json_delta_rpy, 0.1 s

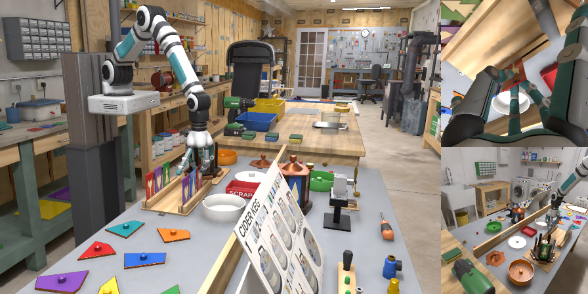R 560 -244 121, 0 1 -100, 100 1 0, 15, tips 0 -15 146, 112 -36 130, 9 12 147, -9 12 147, -112 -37 130. Base. Camera 1043 -1468 554, -30 92 -26, 95 31 1

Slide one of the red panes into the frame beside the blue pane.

{"arm": {"position": {"x": 0.1, "y": -0.5, "z": -2.8}, "grip": 0.04, "thumb": {"thumb_x": 0.0, "thumb_y": 1.1, "thumb_z": 0.0}, "ring": {"ring_x": 1.7, "ring_y": -1.3, "ring_z": -0.8}}}
